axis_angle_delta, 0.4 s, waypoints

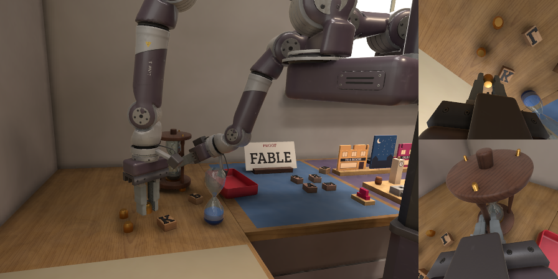R 476 249 106, 79 36 -50, 42 -91 0, 12. L 298 458 72, 0 -1 -100, 17 -99 1, 23. Base. Camera -255 704 365, 77 -60 -21, -61 -79 3

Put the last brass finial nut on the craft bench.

right position: 0.0 0.0 -0.2; gripper: 0.0
left position: -3.3 3.0 -4.8; rotation: 0.03 0.00 -1.00 20.4; gripper: 0.0
base: 0.0 0.0 0.0
